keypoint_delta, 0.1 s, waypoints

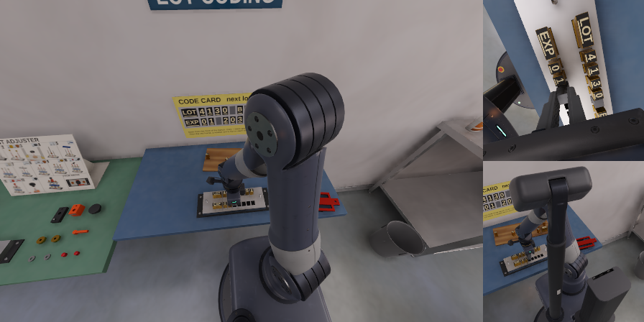R -31 643 310, 1 100 0, -10 0 99, 15. Base. Head -6 50. Camera 713, 0 77 64, 100 0 0

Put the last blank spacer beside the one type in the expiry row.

R500518501499500513501500483 B500499500 E498500
